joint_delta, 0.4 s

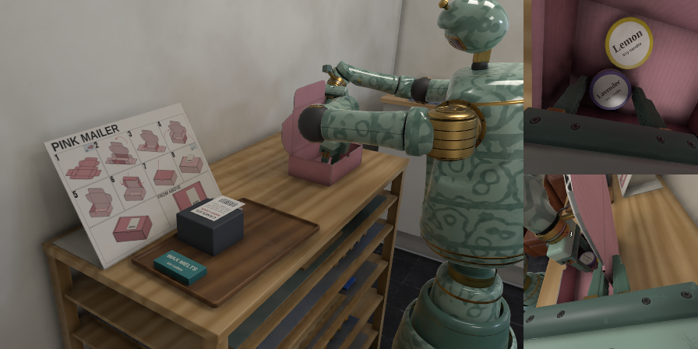R joints 80 41 -61 71 154 -91 -42, 579 -154 167, -4 86 -50, 100 5 0, 8. L joints 93 7 -96 91 104 -100 116, 479 -33 24, 18 0 -98, 0 -100 0, 69. Torso joints 299. Base. Camera -126 1254 606, 51 -76 -39, -83 -56 2

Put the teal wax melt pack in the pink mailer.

R500500500500500501500492 L593527528535615451517500 B500500500
